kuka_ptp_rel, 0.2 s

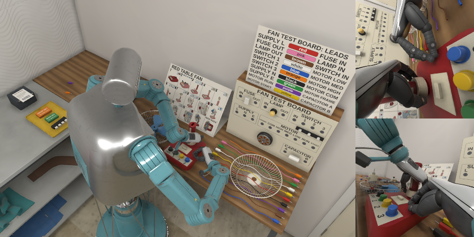R joints 26 42 -47 87 130 -47 -63, 394 -92 53, -22 72 -66, 57 65 51, 0, tips 14 40 124, 21 50 125, 4 50 124. L joints 73 1 -107 99 20 -98 65, 430 -10 65, 27 51 -82, -88 47 0, 50, tips 15 -13 124, 21 -78 125, 4 -78 125. Torso joints 350. Base. Camera -235 -810 1281, 41 57 -71, 83 -56 2

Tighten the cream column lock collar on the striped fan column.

R: PTP_REL {A1 0.02, A2 0.11, A3 0.00, A4 0.21, A5 -0.02, A6 0.08, A7 0.13}
L: PTP_REL {A1 3.07, A2 3.71, A3 -3.46, A4 5.61, A5 -1.89, A6 7.15, A7 -3.15}
L: GRIP(35.3)
L: SET_thumb({thumb_x 0.9, thumb_y -1.3, thumb_z -0.1})
